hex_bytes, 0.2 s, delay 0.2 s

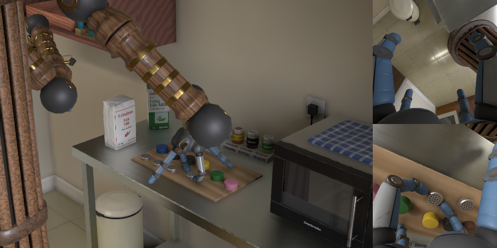R 19 980 1804, 0 100 0, -40 0 92, 46, tips 0 -33 163, 145 0 159, 0 33 163, -143 0 160. L -514 825 2089, 0 100 0, 86 0 -52, 195, tips 0 110 179, 110 0 179, 0 -110 179, -110 0 179. Camera 988, 0 40 92, 100 0 0

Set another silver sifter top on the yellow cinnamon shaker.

800800806800800800E9080082A8008008008008007E4802800800800800800800800800800000800800800800800800800800800800800800
